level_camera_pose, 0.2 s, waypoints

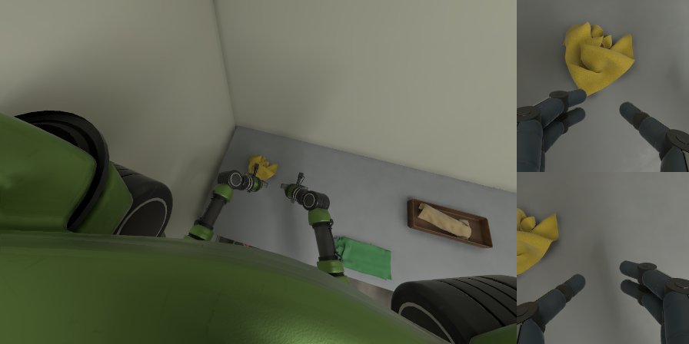R 173 863 307, 15 87 47, 96 -2 -26, 38, tips 0 -28 145, 12 27 147, -12 27 146. L -7 864 347, 15 87 47, 93 4 -37, 36, tips 0 27 145, 12 -26 147, -12 -26 147. Base. Head 18 66. Camera 1804, 0 91 41, 100 0 0
R543716327515587547596498474038t500500500i500500500m500500500 L498716337515587547593504463036t500500500i500500500m500500500 B500500500 E500500

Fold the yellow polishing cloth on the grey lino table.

R543716326515587548596498474038m500499500 L498716337515587548593504463036 B507518499
